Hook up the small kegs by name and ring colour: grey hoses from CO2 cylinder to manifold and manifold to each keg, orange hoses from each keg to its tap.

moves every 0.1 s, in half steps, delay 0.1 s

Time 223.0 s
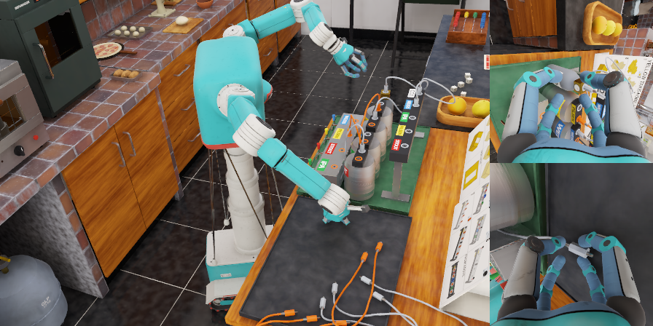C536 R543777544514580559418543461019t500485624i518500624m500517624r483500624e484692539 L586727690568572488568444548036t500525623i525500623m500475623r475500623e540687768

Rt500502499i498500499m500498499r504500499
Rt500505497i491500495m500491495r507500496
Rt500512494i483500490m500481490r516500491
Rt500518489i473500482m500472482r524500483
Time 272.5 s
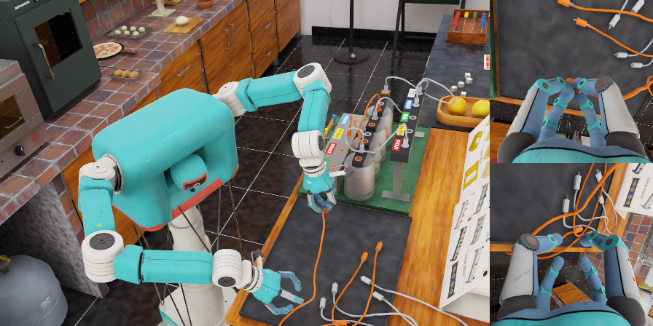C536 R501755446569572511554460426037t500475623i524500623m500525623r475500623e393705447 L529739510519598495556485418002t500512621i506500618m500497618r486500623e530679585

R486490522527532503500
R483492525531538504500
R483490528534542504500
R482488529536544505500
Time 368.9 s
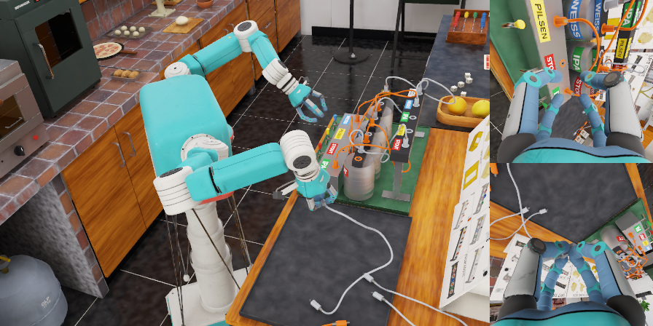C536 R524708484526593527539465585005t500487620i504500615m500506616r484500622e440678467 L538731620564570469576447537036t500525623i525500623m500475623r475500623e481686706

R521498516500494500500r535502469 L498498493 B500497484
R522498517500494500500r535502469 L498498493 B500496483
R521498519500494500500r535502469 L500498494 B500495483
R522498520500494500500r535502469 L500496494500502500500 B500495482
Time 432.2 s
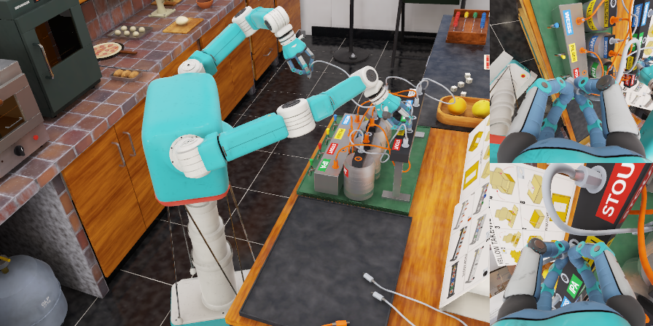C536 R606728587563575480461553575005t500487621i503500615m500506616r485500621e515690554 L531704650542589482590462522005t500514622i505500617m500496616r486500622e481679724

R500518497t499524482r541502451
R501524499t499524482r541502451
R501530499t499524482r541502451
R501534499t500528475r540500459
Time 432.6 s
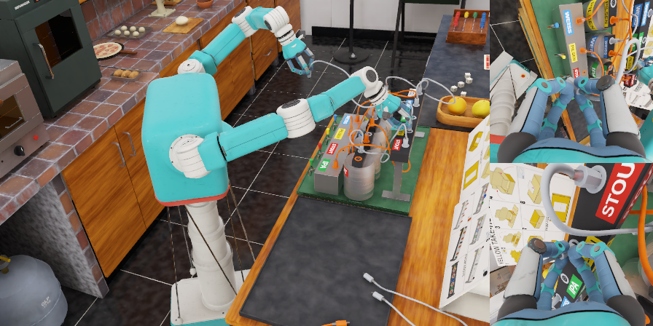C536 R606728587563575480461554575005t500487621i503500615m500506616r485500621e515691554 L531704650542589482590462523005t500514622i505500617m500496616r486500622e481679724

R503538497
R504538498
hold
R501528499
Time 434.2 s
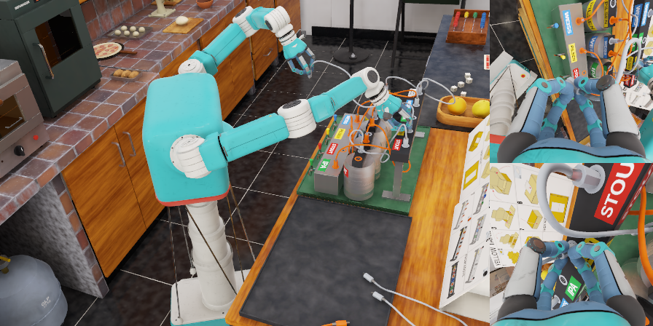C536 R606729587562576480460553575009t500486621i504500616m500509617r482500622e515691555 L531704650542589482590462522005t500514622i505500617m500496616r486500622e481679724

Rt500495500i507500502m500504501r497500500
Rt500492501i513500504m500509503r495500500
Rt500492502i514500505m500511504r494500501
Rt500495502i512500505m500511504r497500501
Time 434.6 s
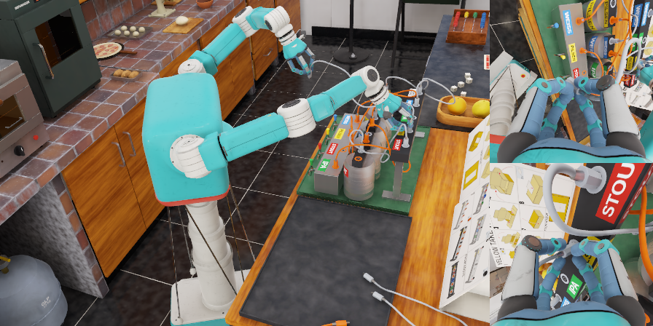C536 R606728587562576479460553575022t500479621i513500619m500514619r478500622e515690555 L531704650542589482590462522005t500514622i505500617m500496616r486500622e481679724

Ri509500503m500508503
Rm500505502
R497496500t500500501i503500501m500505502
Ri502500501m500506503
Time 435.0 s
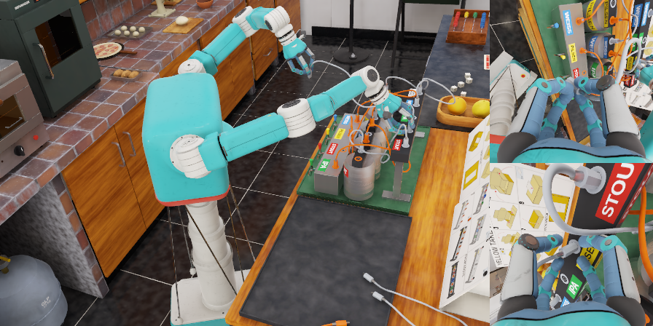C536 R606728587562576479460553575031t500476623i523500622m500521621r476500623e515690555 L531704650542589482590462523005t500514622i505500617m500496616r486500622e481679724

R499494499m500506503
R494490500m500506502
R479478506m500506502
R464462511m500504501
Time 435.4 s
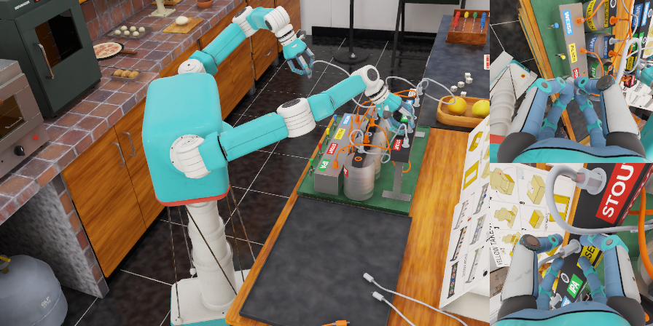C536 R606727587562576479460553575035t500476623i524500623m500524623r476500623e515690554 L531704650542589482590462523005t500514622i505500617m500496616r486500622e481679724

R450438514m500499500
R437424519m500498499
R432416522
R433420513497498500500
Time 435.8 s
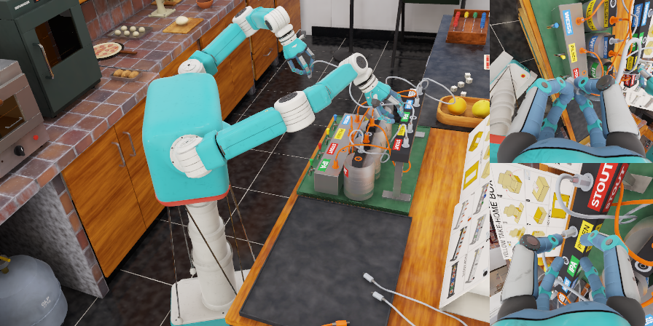C536 R593713591562576480460553575037t500476623i524500623m500526624r476500623e512677548 L531704650542589482590462522005t500514622i505500617m500496616r486500622e481679724

R438440482490486505500
R446468449482474508500m500499500 L507498498500498500500
R461500417475466507500 L534504495499494499500
R476524401471460509500 L563512495497488497500
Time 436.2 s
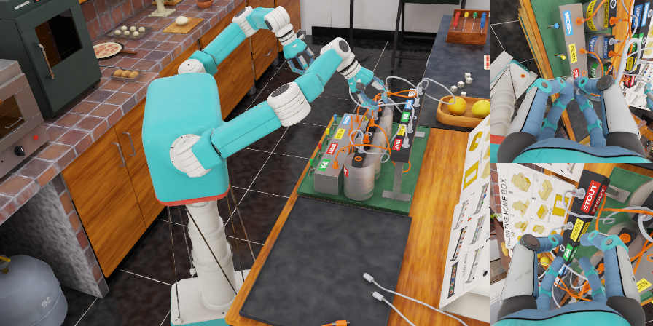C536 R582703587562576480451557566036t500476623i524500623m500525623r476500623e510670538 L532704651542589482590462523005t500514622i505500617m500496616r486500622e481679723

R482534396469458510500e478500392 L589518496496484496500
R481534398471458509500 L604520494494482495500
R478538401472460507500 L610522493493480493500
R479548404471462506500 L610522493494480492500
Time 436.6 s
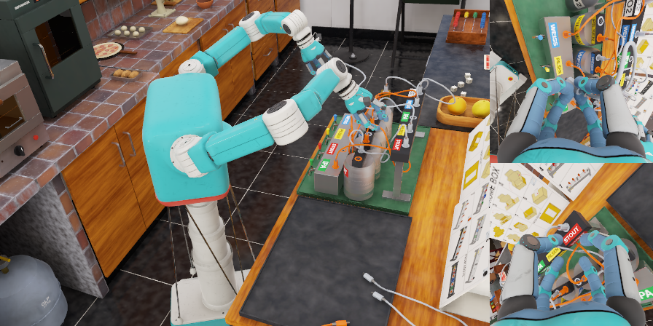C536 R578710565563575483432565534035t500476623i524500623m500525623r476500623e505669514 L551708649546587484586461534005t500514622i505500617m500496616r486500622e488682716

R482554406471462506500 L612524495494480492500
R482558409472464507500 L612524495493482493500
R482562412473466506500 L610526493493482493500
R482564415475466504500e458522439 L603534492493482493500
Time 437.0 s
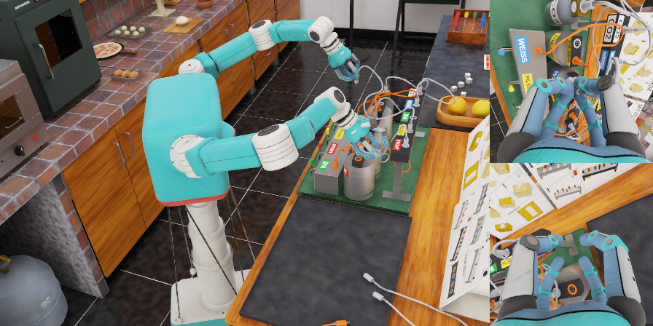C536 R573724542564575485424564494035t500476623i524500623m500525623r476500623e495676491 L579714648553584487577459550005t500514622i505500617m500496616r486500622e499689699

R482566415475466504500 L578554494496486496500
R482566415473466506500 L548566497497492497500
R482564415473466506500 L525560498
R482562417475466504500 L510542498500500497500
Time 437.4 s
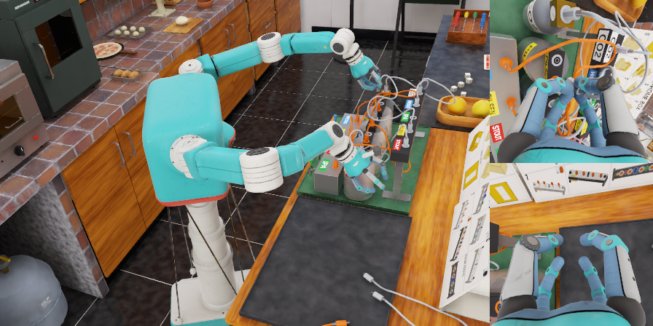C536 R570739523565575487427557462035t500476623i524500623m500525623r476500623e485682479 L595727647556582489571460558005t500514622i505500617m500496616r486500622e503696688

R483560423476468503500 L501520499
R484554430479472503500
R490540445485478502500
R492526464489484501500e485504490
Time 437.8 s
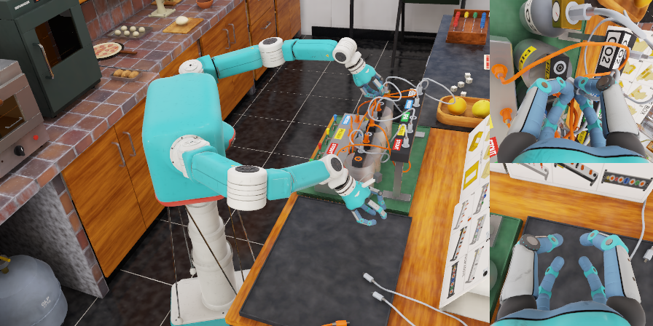C536 R567752507566574489437546438035t500476623i524500623m500525623r476500623e477686472 L596731646557582489571459557005t500514622i505500617m500496616r486500622e503698688

R495512482e494498498
hold
hold
hold
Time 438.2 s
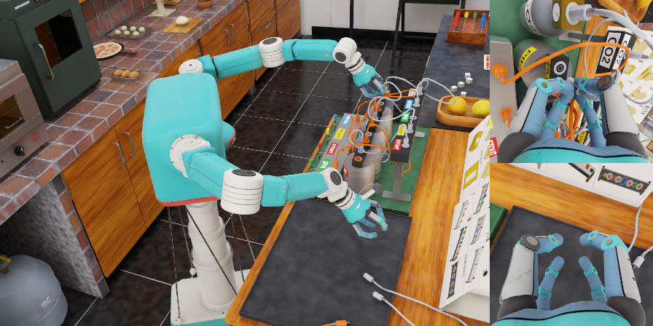C536 R566755503566574490441544433035t500476623i524500623m500525623r476500623e476686472 L596731647557582489571459557005t500514622i505500617m500496616r486500622e503698689

R497496500499500501500 L501504508500500503500
L504514517
L501516514
L499512507
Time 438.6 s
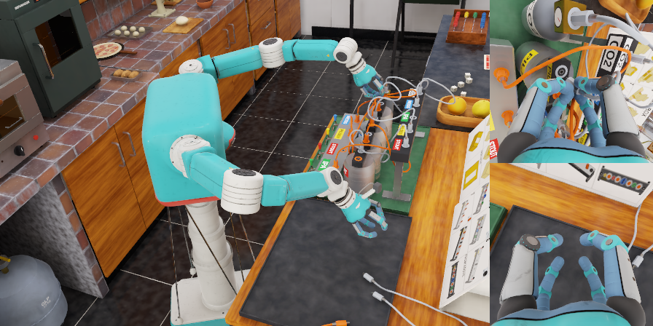C536 R566755503566575489440543432035t500476623i524500623m500525623r476500623e477686472 L596733649555582489571460557005t500514622i505500617m500496616r486500622e503699689

L499510501
L499508499
L499508499
L497510500
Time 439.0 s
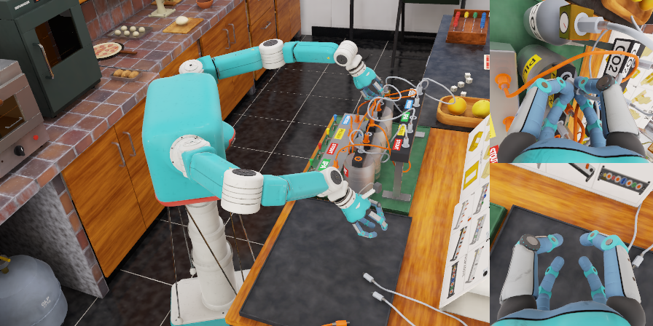C536 R566755503566575489440543433035t500476623i524500623m500525623r476500623e477686472 L596736649556582489571460557005t500514622i505500617m500496616r486500622e503700689

L499514501
R500498500 L499518501
hold
hold
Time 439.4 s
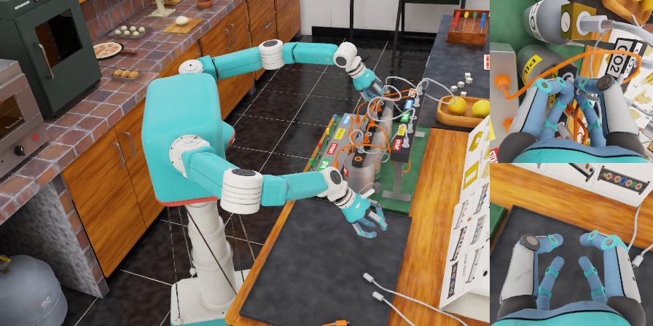C536 R566755503566574489440543433035t500476623i524500623m500525623r476500623e477686472 L596737649556582488571459557005t500514622i505500617m500496616r486500622e503701690

hold
L500520503
L500528503
L502534504
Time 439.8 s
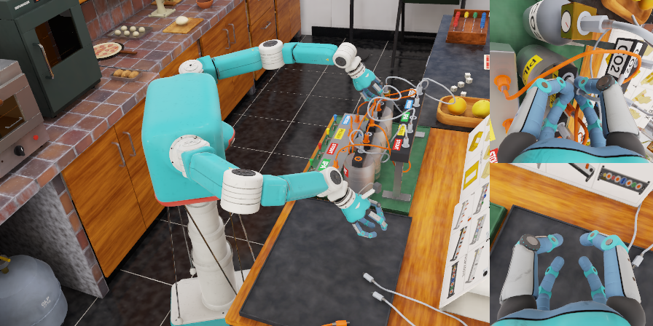C536 R566755503566574489440543433035t500476623i524500623m500525623r476500623e477686472 L596737649557581488571459557005t500514622i505500617m500496616r486500622e503701691

L502538504
L503534503
L500528503
L501518501
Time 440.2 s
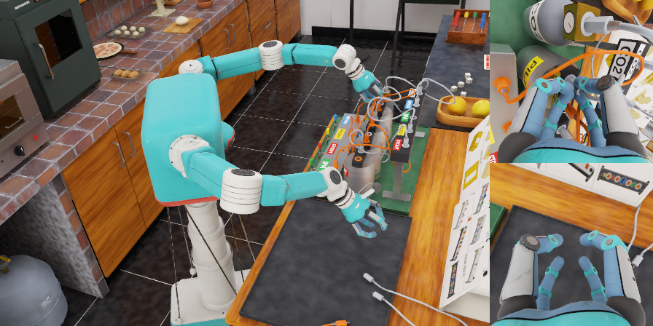C536 R566755503566574489440543433035t500476623i524500623m500525623r476500623e477686472 L596738649557581488570458558005t500514622i505500616m500496616r487500622e503702691

L500506500
L500498500
L500494500
L499494499
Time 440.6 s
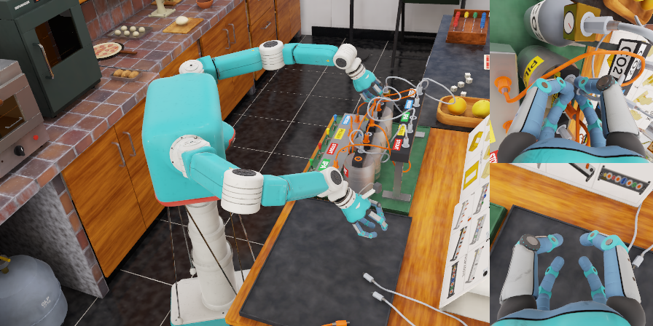C536 R566755503566575489440543433035t500476623i524500623m500525623r476500623e477686472 L596738649556582489571460557005t500514622i505500617m500496616r487500622e503701690

hold
hold
Lt500470475i471500472m500528472r539500461
L497492500t500483489i486500490m500513491r524500482
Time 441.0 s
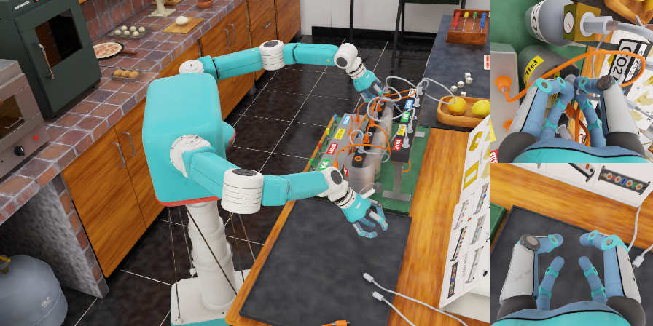C536 R566755503566575489440543433035t500476623i524500623m500525623r476500623e477686472 L596738649555582489571460557005t500514622i505500617m500496616r487500622e503701690

Lt500503499i510500504m500489504r499500498
Lt500510501i519500506m500480507r489500501
Lt500510501m500481506r488500501
L497494500500500500500t500509501r488500502
